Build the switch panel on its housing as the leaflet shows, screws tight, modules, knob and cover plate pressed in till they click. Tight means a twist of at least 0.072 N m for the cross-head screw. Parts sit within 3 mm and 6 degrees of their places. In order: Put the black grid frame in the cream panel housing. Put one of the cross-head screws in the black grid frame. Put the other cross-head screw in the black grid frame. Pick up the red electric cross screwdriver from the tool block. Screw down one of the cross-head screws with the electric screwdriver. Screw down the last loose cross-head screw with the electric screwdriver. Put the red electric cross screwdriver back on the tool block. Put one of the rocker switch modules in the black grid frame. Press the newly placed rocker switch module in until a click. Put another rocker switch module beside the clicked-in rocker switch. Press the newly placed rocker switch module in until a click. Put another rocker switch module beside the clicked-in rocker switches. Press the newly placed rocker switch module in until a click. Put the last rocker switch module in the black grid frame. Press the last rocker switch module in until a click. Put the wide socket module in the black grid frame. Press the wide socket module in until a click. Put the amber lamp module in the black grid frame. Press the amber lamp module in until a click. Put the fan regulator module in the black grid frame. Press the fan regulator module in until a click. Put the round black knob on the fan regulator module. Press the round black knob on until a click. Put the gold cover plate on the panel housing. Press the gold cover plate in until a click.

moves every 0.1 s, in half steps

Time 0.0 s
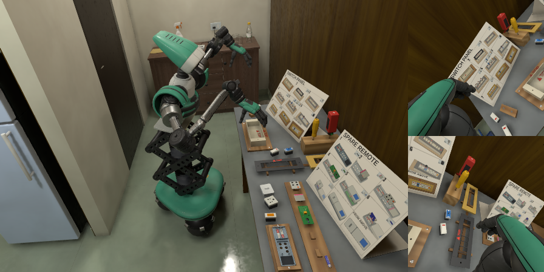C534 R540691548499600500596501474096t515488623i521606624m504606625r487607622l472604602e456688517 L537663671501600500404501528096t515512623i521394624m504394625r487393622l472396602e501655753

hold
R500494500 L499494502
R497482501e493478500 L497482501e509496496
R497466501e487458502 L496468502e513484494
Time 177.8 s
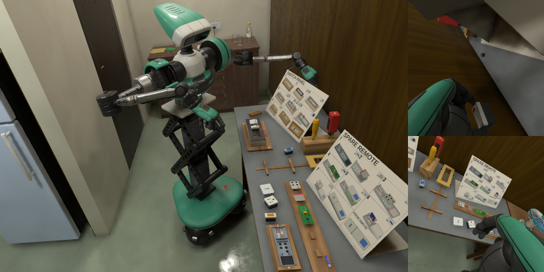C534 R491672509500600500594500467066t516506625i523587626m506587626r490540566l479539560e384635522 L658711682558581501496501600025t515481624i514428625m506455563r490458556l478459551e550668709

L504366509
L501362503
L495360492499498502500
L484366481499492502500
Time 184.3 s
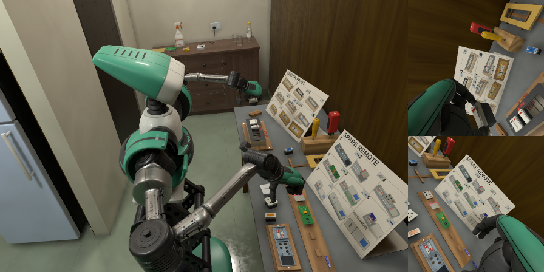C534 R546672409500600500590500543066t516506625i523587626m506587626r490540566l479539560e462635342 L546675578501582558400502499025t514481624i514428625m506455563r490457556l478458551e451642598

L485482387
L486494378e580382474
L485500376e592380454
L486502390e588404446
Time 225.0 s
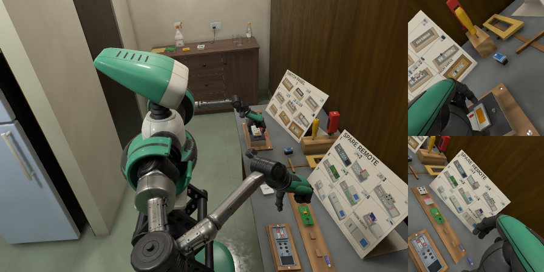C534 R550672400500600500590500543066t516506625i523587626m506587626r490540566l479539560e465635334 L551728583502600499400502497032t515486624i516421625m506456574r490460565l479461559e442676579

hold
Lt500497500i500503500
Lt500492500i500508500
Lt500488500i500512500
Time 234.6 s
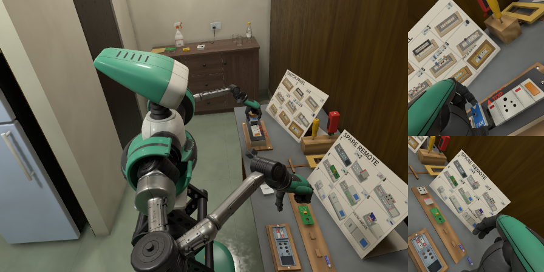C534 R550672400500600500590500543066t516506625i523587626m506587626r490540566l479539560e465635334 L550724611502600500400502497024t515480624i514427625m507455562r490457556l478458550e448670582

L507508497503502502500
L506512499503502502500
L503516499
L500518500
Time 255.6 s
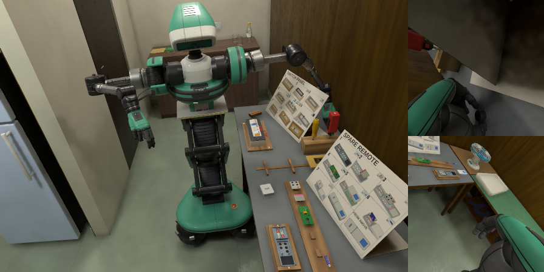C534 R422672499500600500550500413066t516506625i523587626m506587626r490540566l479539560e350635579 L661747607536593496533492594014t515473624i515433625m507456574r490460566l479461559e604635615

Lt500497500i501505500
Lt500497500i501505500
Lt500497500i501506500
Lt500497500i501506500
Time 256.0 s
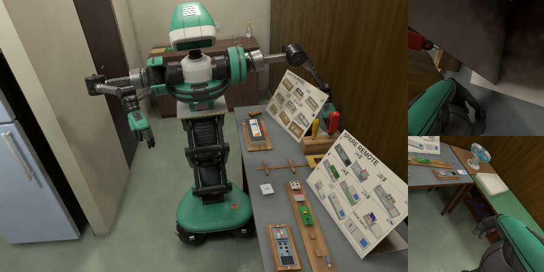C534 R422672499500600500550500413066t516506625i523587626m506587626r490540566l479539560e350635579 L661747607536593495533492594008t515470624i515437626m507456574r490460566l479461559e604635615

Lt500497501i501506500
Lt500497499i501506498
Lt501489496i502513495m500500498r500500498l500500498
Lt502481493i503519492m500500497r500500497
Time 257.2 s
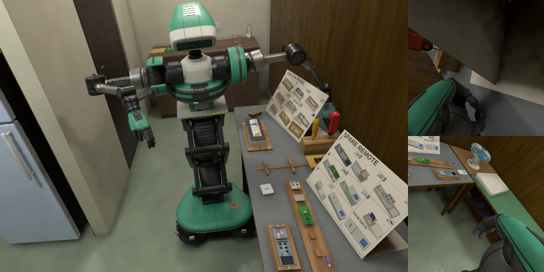C534 R422672499500600500550500413066t516506625i523587626m506587626r490540566l479539560e350635579 L661746608538593496534490593005t515468624i518440625m507456565r490459558l479460553e604634615

L496464510506516487500t502484495i500517494m500500497l500499498
L494458513507522485500t503490497i499510496m500499498r499499499
L491452518503524488500t503492498i500508497l500499499
L490448524499522490500r500499499
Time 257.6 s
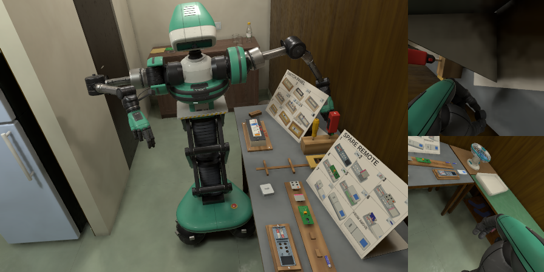C534 R422672499500600500550500413066t516506625i523587626m506587626r490540566l479539560e350635579 L660737611546589492546484587006t516468624i516440625m507455563r490458557l478459551e603625616

L490440527496520491500t500491497i501510497r500498499
L493436526493518493500t500488496i501512496
L494434529490514494500t501486496i502514496
L494434529487510494500t501484495i503516494
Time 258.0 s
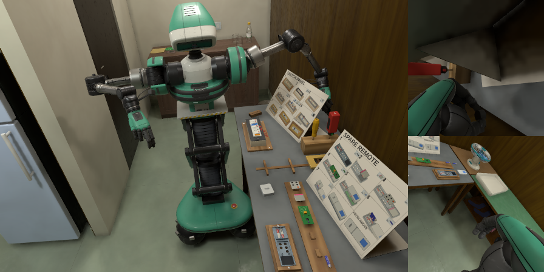C534 R422672499500600500550500413066t516506625i523587626m506587626r490540566l479539560e350635579 L659724616549585482555485582006t516468624i516440625m507455563r490457556l478458551e601617618

L497432531485506493500t501482494i503518493
L500430531484504495500t502481493i504520492
L499428528487500499500
L499428525490498501500
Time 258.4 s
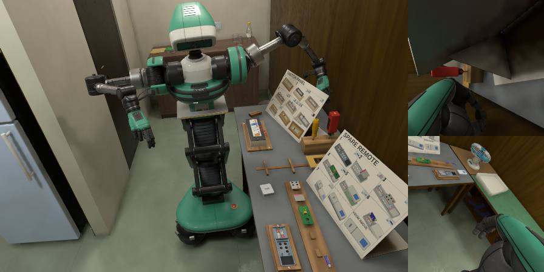C534 R422672499500600500550500413066t516506625i523587626m506587626r490540566l479539560e350635579 L659709622551581473556492582005t516467623i519440626m507455563r490457556l478458551e598611621

L498430522494492506500
L498430515496486510500
L497430512500482512500t502488497i498514495
L497428512501484510500t502493499i497509497
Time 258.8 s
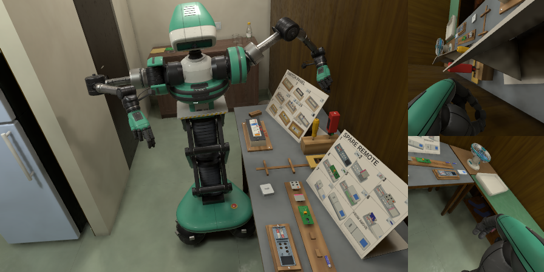C534 R422672499500600500550500413066t516506625i523587626m506587626r490540566l479539560e350635579 L658695625549584477548496588006t516468624i516440625m507455563r490457556l478458551e594603621

L496426514500488507500
L493422515498494503500t502491498i501508498
L488426516491502499500
L483432516487506494500
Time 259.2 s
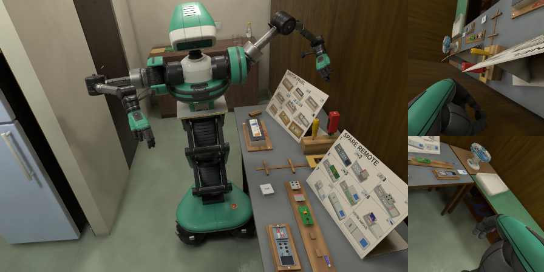C534 R422672499500600500550500413066t516506625i523587626m506587626r490540566l479539560e350635579 L656679628548584475546500589006t517468624i515439626m507455563r490457556l478458551e589595621

L479438515482508491500t500491497i502510497e477480519
L478442512481510488500t500492497e478482520
L480452509483508489500t500490497i502512496e480486521
L484462507486506492500t500488496i502514495e484490518
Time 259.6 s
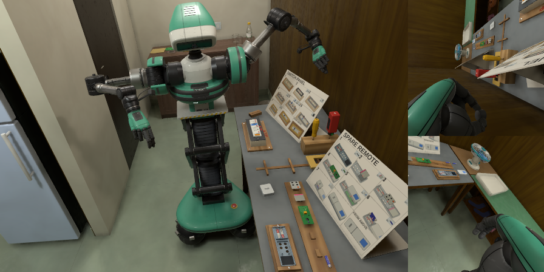C534 R422672499500600500550500413066t516506625i523587626m506587626r490540566l479539560e350635579 L652668630553576463551507586006t517468624i516440626m507455563r490457556l478458551e584591625

L491478504t500492498i501509497
hold
hold
L500500500t499491497
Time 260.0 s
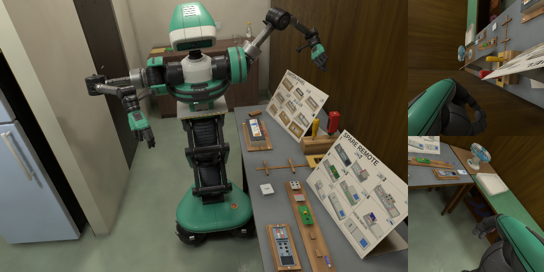C534 R422672499500600500550500413066t516506625i523587626m506587626r490540566l479539560e350635579 L652666630553575461552508585006t517469624i516440625m507455563r490457556l478458551e583590626

hold
B503497503
B508492509
B514485516
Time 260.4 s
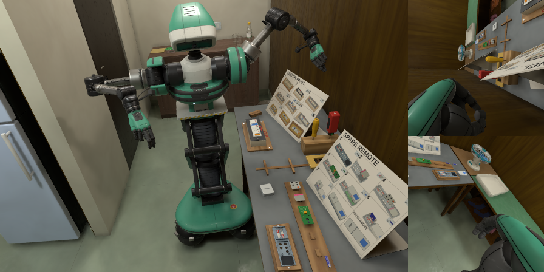C534 R423671497499600500551500414066t516506625i523587626m506587626r490540566l479539560e349635576 L650666632554575461550508586006t516468624i516440625m507455563r490457556l478458551e581590626

B520479522
B526474528
B532469535
B537464541
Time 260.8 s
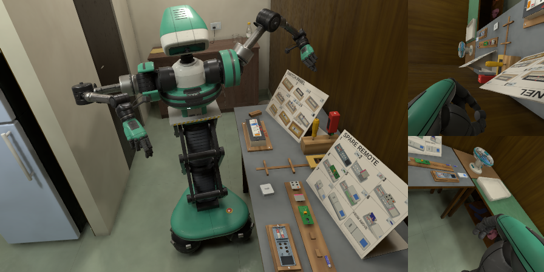C534 R422672480500600500558500419066t516506625i523587626m506587626r490540566l479539560e343635555 L636666634557575466543508590006t516468624i516440625m507455563r490457556l478458551e571590623

B541459545
B545456549
B549453553
B552451556
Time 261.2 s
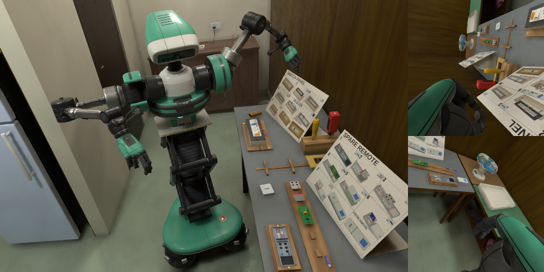C534 R424672452500600500569500428066t516506625i523587626m506587626r490540566l479539560e336635517 L614666636561575475530508595006t516468624i516440625m507455563r490457556l478458551e552590616

B553449557
B554448558
B555448558
B554449558
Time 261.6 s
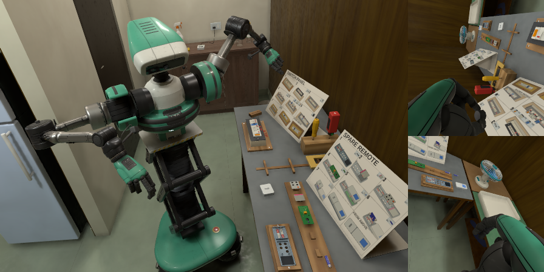C534 R432672421500600500580500440066t516506625i523587626m506587626r490540566l479539560e334635471 L589666633565575485513508599006t516468624i516440625m507455563r490457556l478458551e531590604

B553450557
B550452555
B548454551
B544457547
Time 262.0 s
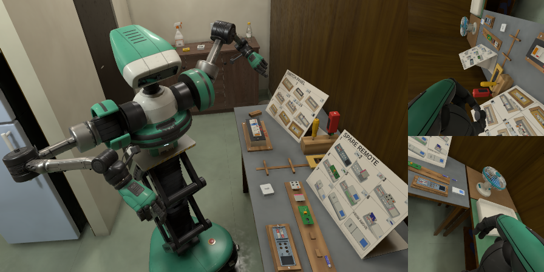C534 R444672394500600500588500453066t516506625i523587626m506587626r490540566l479539560e339635428 L567665627566575495498508600006t516468624i516440625m507455563r490457556l478458551e513590590

B540461543
B534466539
B529471533
B524476526
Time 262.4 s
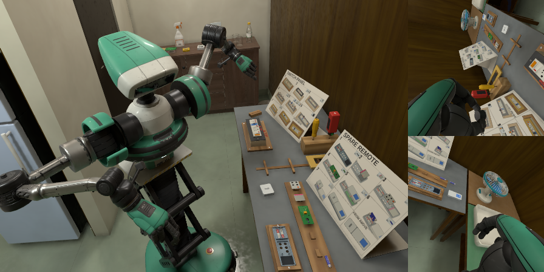C534 R454672376500600500593500463066t516506625i523587626m506587626r490540566l479539560e347635397 L552665622566575502488508599006t516468624i516440625m507455563r490457556l478458551e502590578

B518482520
B512488513
B506494506
hold
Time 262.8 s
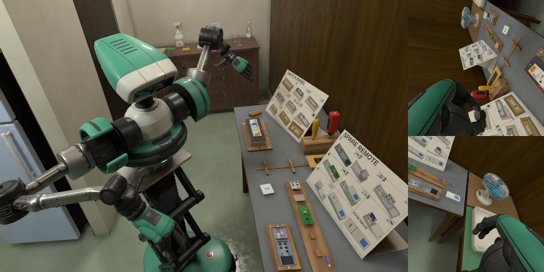C534 R458672371500600500594500466066t516506625i523587626m506587626r490540566l479539560e351635386 L548665619566575505485508598006t516468624i516440625m507455563r490457556l478458551e498590573

hold
hold
hold
hold
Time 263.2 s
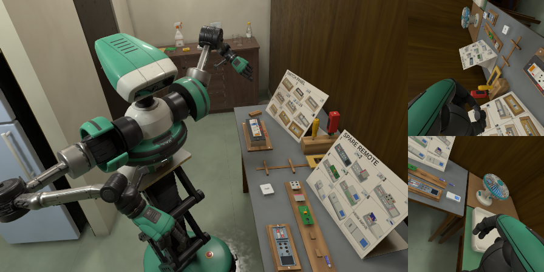C534 R458672372500600500594500466066t516506625i523587626m506587626r490540566l479539560e351635386 L548666620566575504485508598006t516468624i516440625m507455563r490457556l478458551e498590573

hold
hold
hold
L500522496501496506500
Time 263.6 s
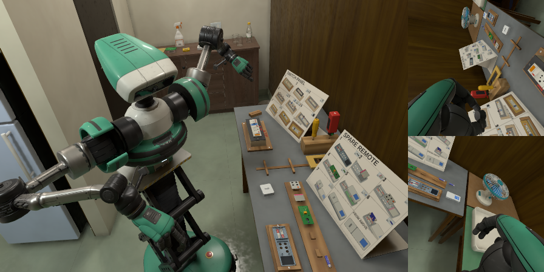C534 R458672372500600500594500466066t516506625i523587626m506587626r490540566l479539560e351635386 L548666620566575505484508598006t516468624i516440625m507455563r490457556l478458551e498590573

L504546486503494511500
L508570479504490517500
L509582477505488519500
L508590476505486522500t501489497i502511496
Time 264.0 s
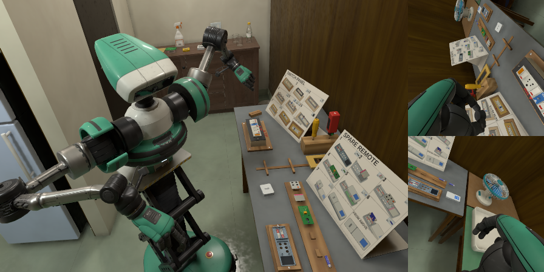C534 R458672372500600500594500466066t516506625i523587626m506587626r490540566l479539560e351635386 L549681616556582511477503597006t516468624i516440625m507455563r490457556l478458551e503591571

L508590476505486522500t501487496i502513495
L508590476505488522500t501485496i502515495
L508590476508488521500t501483494i503516494
L508592476506488520500t501481493i503518493e538528495
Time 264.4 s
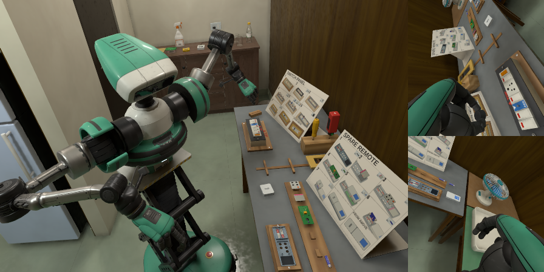C534 R458672372500600500594500466066t516506625i523587626m506587626r490540566l479539560e351635386 L550701612541589519468494595005t516468624i516440625m507455563r490457556l478458551e509595570

L508592479505488519500t501480493i503520492
L507594485505490515500
L505590492504494509500
L501576494
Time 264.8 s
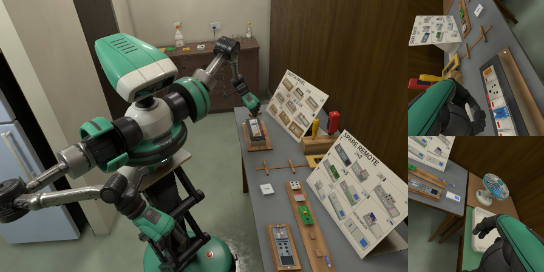C534 R458672372500600500594500466066t516506625i523587626m506587626r490540566l479539560e351635386 L551720609531592523463489592005t515467624i516440625m507455563r490457556l478458551e516604572

L499556497
L500530500502498501500
Lt502487496i503514495
L498500499500500500500t501493498i501508498
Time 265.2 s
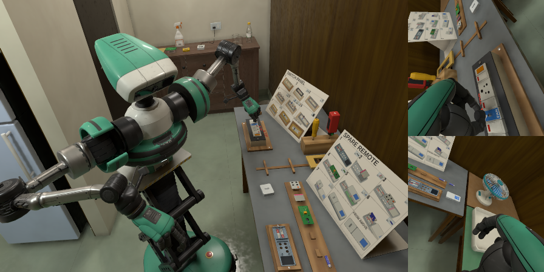C534 R458672372500600500594500466066t516506625i523587626m506587626r490540566l479539560e351635386 L551725609530592524463489592005t515468624i516440625m507455563r490457556l478458551e517609575

L498498499
Lt501492498
L499500502
L491506504
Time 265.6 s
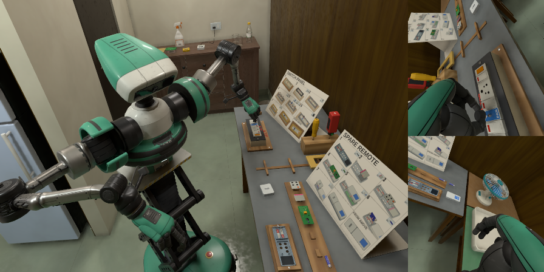C534 R458672372500600500594500466066t516506625i523587626m506587626r490540566l479539560e351635386 L550726609531592523463489592006t516468624i515439626m507455563r490457556l478458551e517609575

L482510506
L488510504
L499508502
L506508501
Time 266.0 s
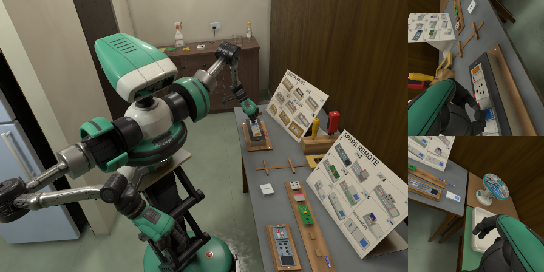C534 R458672372500600500594500466066t516506625i523587626m506587626r490540566l479539560e351635386 L549728609531592523463489592006t516468624i515439626m507455563r490457556l478458551e517611575

L509508501
L509506501
L508506498
L504506498
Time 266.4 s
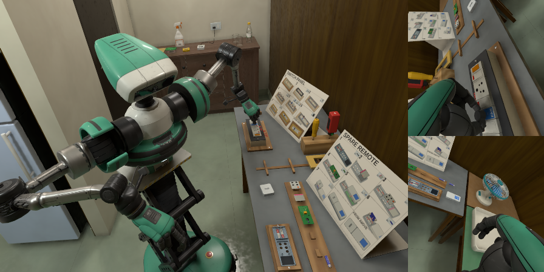C534 R458672372500600500594500466066t516506625i523587626m506587626r490540566l479539560e351635386 L550729609531592523463489592006t516468624i515439626m507455563r490457556l478458551e517613576

L500506500
L499506502
L500504500
hold
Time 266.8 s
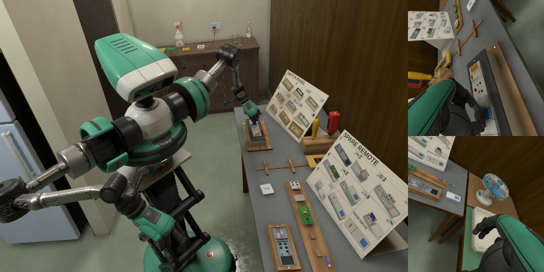C534 R458672372500600500594500466066t516506625i523587626m506587626r490540566l479539560e351635386 L550730609531592523463489592006t516468624i515440626m507455563r490457556l478458551e518614576

L500500500
hold
hold
L500502500
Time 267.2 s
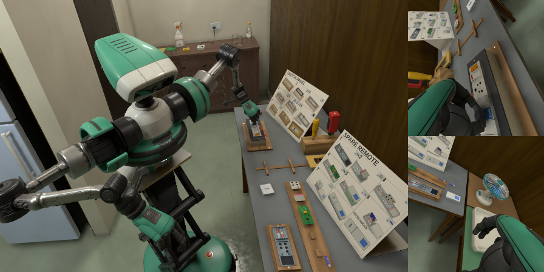C534 R458672372500600500594500466066t516506625i523587626m506587626r490540566l479539560e351635386 L550730609531592523463489592006t516468624i515439626m507455563r490457556l478458551e518614576

Lt500494498i501507498
Lt500498499i500502499
Lt500501500i500499500
Lt500501500i500498500
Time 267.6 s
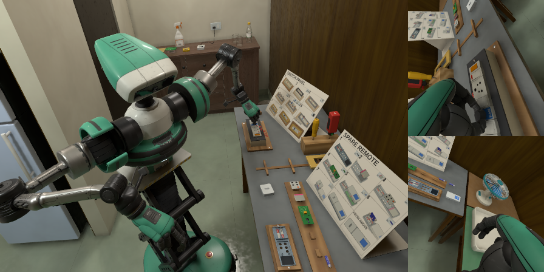C534 R458672372500600500594500466066t516506625i523587626m506587626r490540566l479539560e351635386 L550730609531592523463489592008t516470624i515439625m507455563r490457556l478458551e518614576

Lt500501500i500497500
Lt500502500i500496500
Lt500505500i499491500m500500502r500501501l500501501
Lm500499504r500501502l500501504
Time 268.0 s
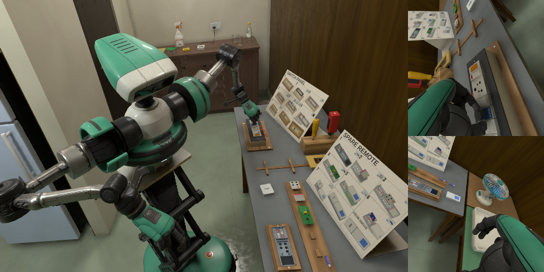C534 R458672372500600500594500466066t516506625i523587626m506587626r490540566l479539560e351635386 L550730609531592523463489592013t516474624i515436624m507455564r490458557l478459552e518614576

Lt500502500i499490501m500501506r500502506l500501503
Lm500501503r500501504l501501505
L501498498i500494501m499502505r500501506l501501504
L501486498498500503500i500494501m499501505r500501505l501501504
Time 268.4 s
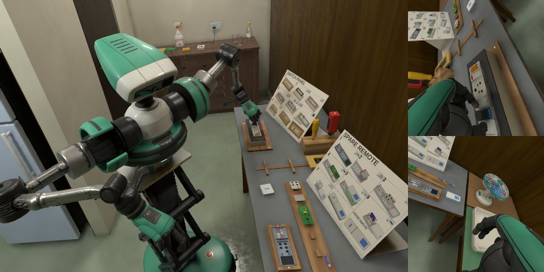C534 R458672372500600500594500466066t516506625i523587626m506587626r490540566l479539560e351635386 L550730609531592523463489592017t516475624i515430625m506457570r490459563l479461558e518614576

L502470501496500507500m500500505r500501503l500500502
L504468505489498514500i500501500r500500502l500500501
L505474508481498523500i500504500l500500501
L505484508478498528500i500505500
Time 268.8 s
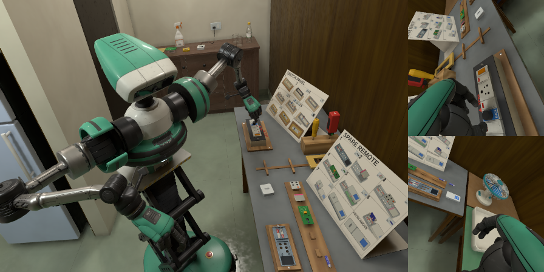C534 R458672372500600500594500466066t516506625i523587626m506587626r490540566l479539560e351635386 L550724610519597514463494593017t516475624i515429626m507456574r490460566l479461559e519613575

L506484509477498530500
L507488507478498528500
L506488506481498523500
L502492504489498514500
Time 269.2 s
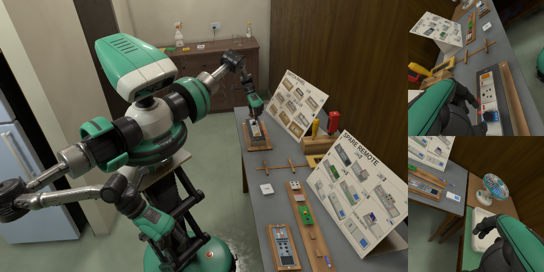C534 R458672372500600500594500466066t516506625i523587626m506587626r490540566l479539560e351635386 L551722611500600500463500593016t516475624i515432626m507456574r490460566l479461560e522621576

hold
L498500499
hold
hold
Lt499504501i500494501m499500504
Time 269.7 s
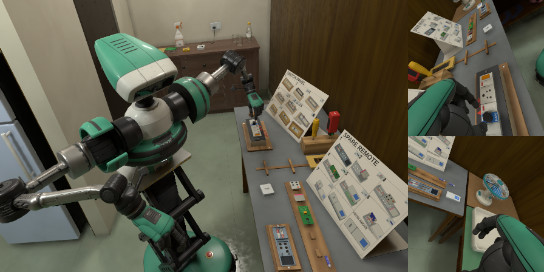C534 R458672372500600500594500466066t516506625i523587626m506587626r490540566l479539560e351635386 L550722611499600499463501593016t516475624i515432626m507456574r490460566l479461560e522622576

Lt499515503i500483502m499496522
Lt499528501i503473500m498474543
Lt500531498i506472498m498449544
Lt501522496i508480497m500449525
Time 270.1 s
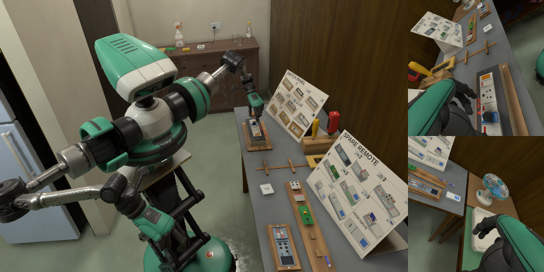C534 R458672372500600500594500466066t516506625i523587626m506587626r490540566l479539560e351635386 L550722611500600499463501593069t514501626i518404626m504431619r490460566l479461560e522622576

Lm503463506
hold
hold
Lt500492502i500503501m500503500
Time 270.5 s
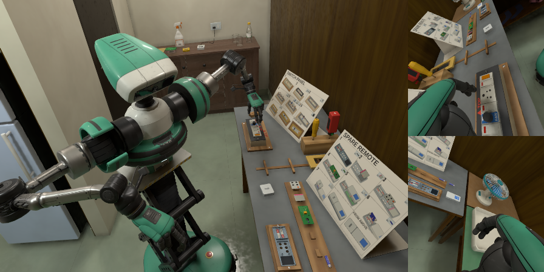C534 R458672372500600500594500466066t516506625i523587626m506587626r490540566l479539560e351635386 L550722611500600499463501593096t515512623i524395625m506395625r490460566l479461560e522622576

Lt500489502i500506501m500505500
Li500505500m500505500
Li500501499m500505500
Lt499497499i500497498m500505500
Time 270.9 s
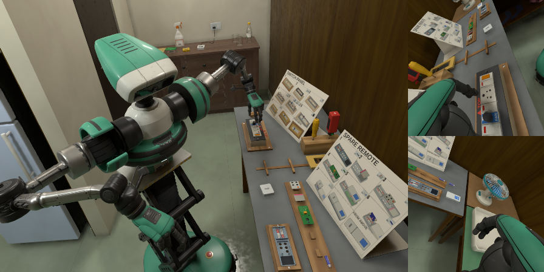C534 R458672372500600500594500466066t516506625i523587626m506587626r490540566l479539560e351635386 L550722611500600499463501593084t516501625i523404627m506401625r490460566l479461560e522622576

Lt499497500i501496498m500505500
Lt500496500m500505500
Lt500495500m500505500
Li500492498m500505500
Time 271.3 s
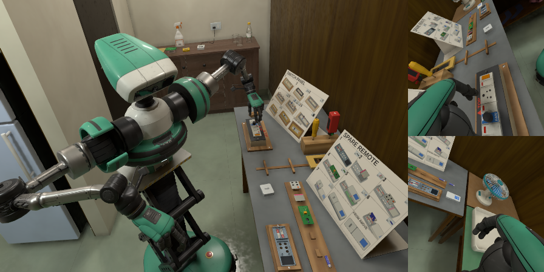C534 R458672372500600500594500466066t516506625i523587626m506587626r490540566l479539560e351635386 L550722611500600499463501593076t515497625i524405627m506407625r490460566l479461560e522622576

Lt500496500m500505500
Lt500496500m500505500
Lt500496500m500505500
Lt500496500m500505500
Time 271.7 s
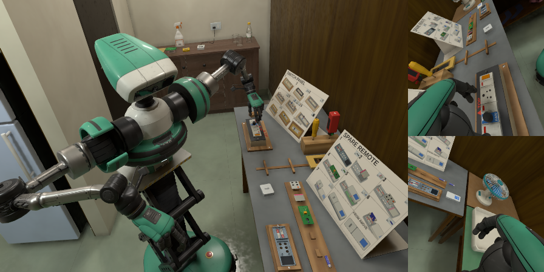C534 R458672372500600500594500466066t516506625i523587626m506587626r490540566l479539560e351635386 L550722611500600499463501593071t515492624i524397625m506414625r490460566l479461560e522622576

Lt500496500m500505500
Lm500505500
Lt500497500m500505500
Lt500497500m500505500
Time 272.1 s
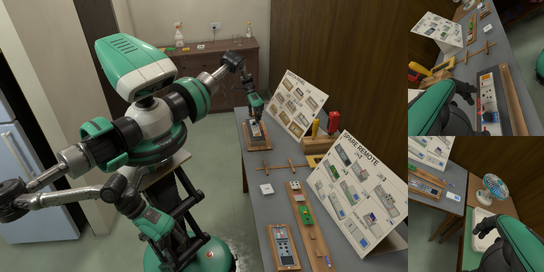C534 R458672372500600500594500466066t516506625i523587626m506587626r490540566l479539560e351635386 L550722611500600499463501593064t515488624i524397625m506420625r490460566l479461560e522622576

Lt500497500m500505500
Lt500497500m500505500
Lm500505500
Lt500498500m500505500
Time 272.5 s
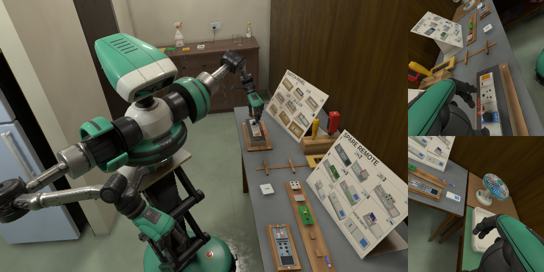C534 R458672372500600500594500466066t516506625i523587626m506587626r490540566l479539560e351635386 L550722611500600499463501593058t515484624i524397625m506427625r490460566l479461560e522622576

Lt500498500m500505500
Lt500497500m500505500
Lm500505500
Lt500497500m500505500
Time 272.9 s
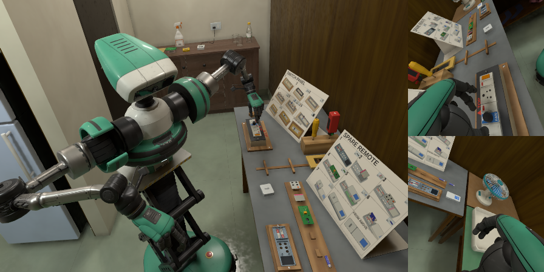C534 R458672372500600500594500466066t516506625i523587626m506587626r490540566l479539560e351635386 L550722611500600499463501593052t515482624i524397625m506433625r490460566l479461560e522622576

Lt500497500m500505500
Lm500505500
Lt500497500m500505500
Lt500497500m500505500
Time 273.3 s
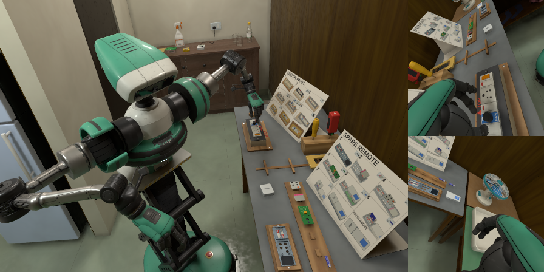C534 R458672372500600500594500466066t516506625i523587626m506587626r490540566l479539560e351635386 L550722611500600499463501593046t515479625i524397625m506440625r490460566l479461560e522622576

Lt500497500m500504500
Lt500497500
Lt500497500
Lt500497500
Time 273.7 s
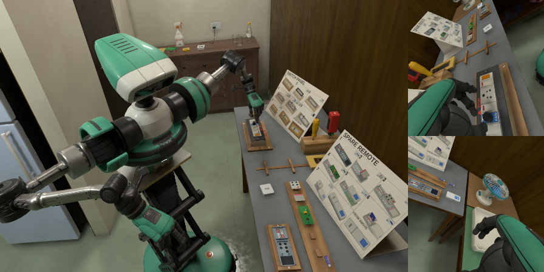C534 R458672372500600500594500466066t516506625i523587626m506587626r490540566l479539560e351635386 L550722611500600499463501593040t515475625i524397625m506443625r490460566l479461560e522622576

Lt500496500
Lt500496500
Lt500496500
Lt500496500
